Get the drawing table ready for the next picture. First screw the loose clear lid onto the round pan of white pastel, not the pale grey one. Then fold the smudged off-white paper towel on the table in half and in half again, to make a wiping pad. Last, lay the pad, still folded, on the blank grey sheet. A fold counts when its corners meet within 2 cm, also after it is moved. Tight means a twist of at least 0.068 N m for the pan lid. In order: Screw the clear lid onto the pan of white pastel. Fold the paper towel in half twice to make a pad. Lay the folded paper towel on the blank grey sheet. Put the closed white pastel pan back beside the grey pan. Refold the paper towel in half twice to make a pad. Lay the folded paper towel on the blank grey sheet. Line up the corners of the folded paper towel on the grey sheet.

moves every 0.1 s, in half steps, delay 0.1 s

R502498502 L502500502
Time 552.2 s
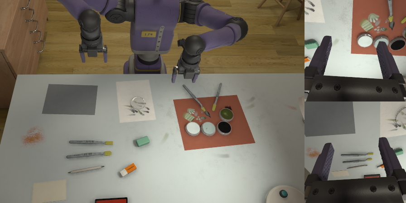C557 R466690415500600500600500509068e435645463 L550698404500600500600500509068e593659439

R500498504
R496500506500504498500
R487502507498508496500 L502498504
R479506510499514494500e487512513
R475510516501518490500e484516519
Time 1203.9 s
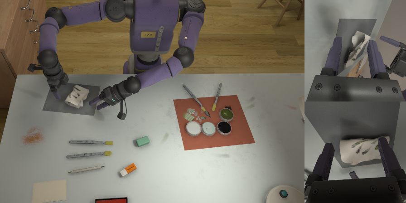C557 R431729407507600499516500599067e423683464 L464732392419554478448416486038e550689428

R532500499500506504466
R549500496500508504500
R559502495501510506460
R565504496501512506460
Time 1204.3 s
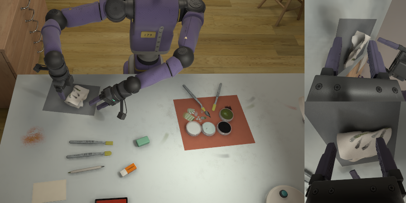C557 R439729405504600499521500598045e425686460 L464732392419554478448416486038e550689428

R563504495502512504468
R551510496502510504500
R536516497500506502500
R518520500
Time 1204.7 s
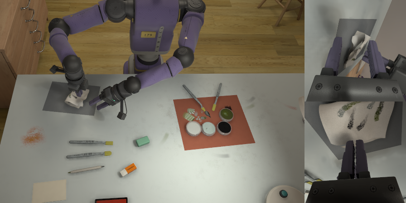C557 R451731404500600500529500596002e428691455 L464732392419554478448416486038e550689428

R506522503
R502520504500500500500
R502516504
R502514502
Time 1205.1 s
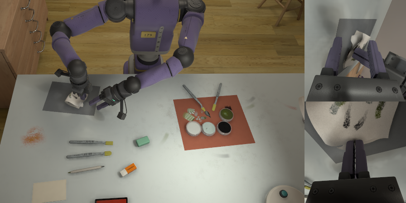C557 R452736404500600500529500596002e428693455 L464732392419554478447416486038e550689428

R502514502
R502512502
R502508502
R502504502
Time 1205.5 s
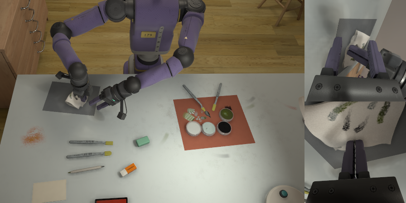C557 R452739404500600500529500596002e428694455 L464732392419554478448416486038e550689428

hold
hold
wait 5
R500498504
R500494504
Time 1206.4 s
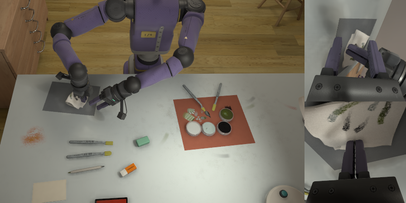C557 R452740404500600500529500596002e428693455 L464732392419554478448416486038e550689428

R502486502
R502478502
R502476502
R500478502
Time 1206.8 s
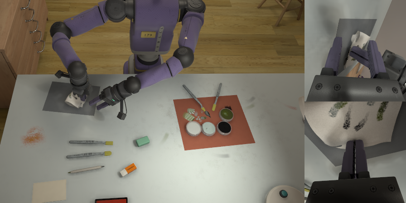C557 R452736404500600500529500596002e428692455 L464732392419554478448416486038e550689428

R492484501
R482490498
R482498498
R486504499
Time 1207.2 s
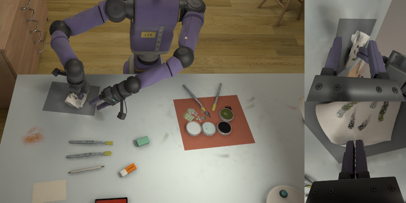C557 R449734403500600500529500596002e427691455 L464732392419554478448416486038e550689428

R492510499
R500514502
R502516504
R502516504
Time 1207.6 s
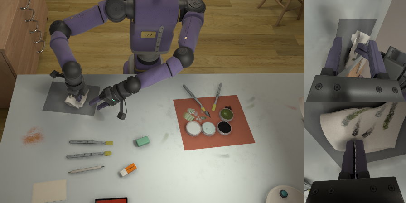C557 R447737403500600500529500596002e427692456 L464732392419554478448416486038e550689428

R502514502
R502510502
R502504502
hold
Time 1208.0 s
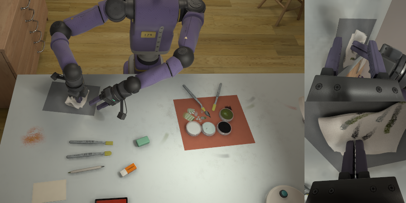C557 R447740403500600500529500596002e428693456 L464732392419554478448416486038e550689428

hold
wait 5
R502498502
R502496502
R502488502
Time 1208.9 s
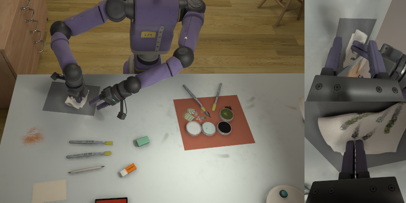C557 R447740403500600500529500596002e428693455 L464732392419554478448416486038e550689428

R504480504
R504476504
R502474502
R498472504
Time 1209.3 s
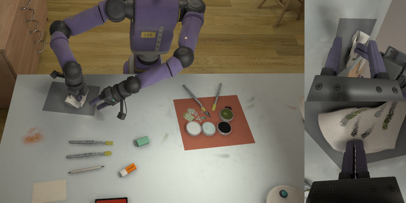C557 R447735403500600500529500596002e427692455 L464732392419554478448416486038e550689428

R494470505500498500523
R477476508498494498500
R459482513499490494540
R446488517499488494540
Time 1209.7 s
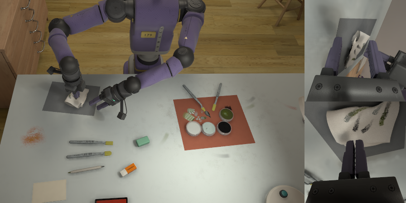C557 R443730403502600499526500596002e425688458 L464732392419554478448416486038e550689428

R442492517499486494540
R453494514498488496540
R469496511498492498540
R485498507498496498540
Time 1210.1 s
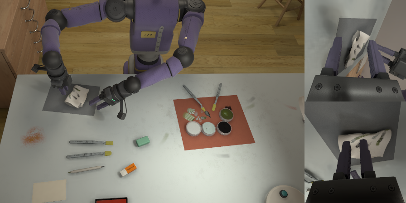C557 R432729406506600499517500599028e423684464 L464732392419554478447416486038e550689428

R498498504500498500531
R502498504
hold
hold
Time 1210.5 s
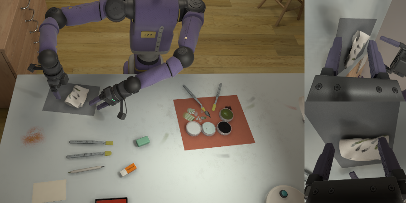C557 R431729407507600499516500599066e423683464 L464732392419554478448416486038e550689428

hold
R515500507500504500490
R533502513500508502469
R547502518502510504500
R558502523501512506465
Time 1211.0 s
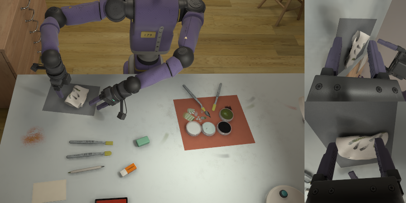C557 R435729408505600499520500598042e423683465 L464732392419554478448416486038e550689428

R562504523501514506500
R562504523502514504479
R554508521500512504500
R543514516500510502500
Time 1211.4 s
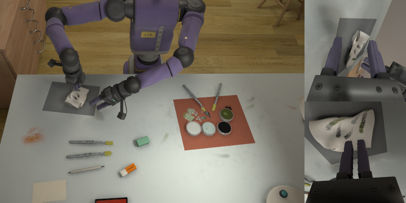C557 R448730413501600500529500596000e423684464 L464732392419554478448416486038e550689428

R525520510
R510522505500502500500
R504520504
R502518504
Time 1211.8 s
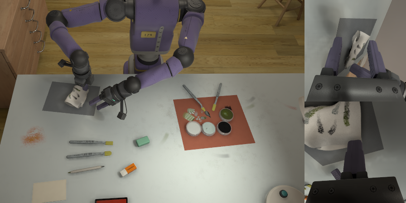C557 R453735414500600500533500594000e424686463 L464732392419554478447416486038e550689428

R502516502
R502516502
R500512502
R500506502
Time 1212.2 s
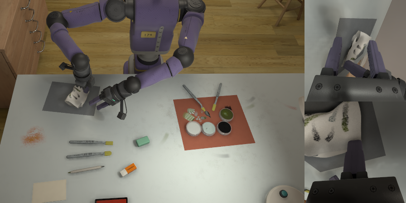C557 R453739414500600500533500594000e424687463 L464732392419554478448416486038e550689428

R502502502
hold
hold
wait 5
R502494502
